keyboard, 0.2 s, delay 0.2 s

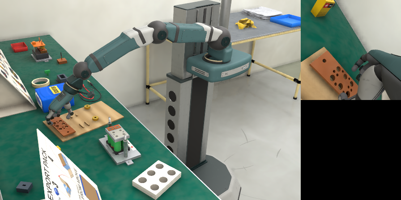R -372 738 1163, -12 98 14, -77 -1 -64, 39, tips 15 10 114, 15 84 116, 6 43 74. Base. Camera 776, 0 48 88, 100 -1 0

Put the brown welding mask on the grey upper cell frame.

> f9
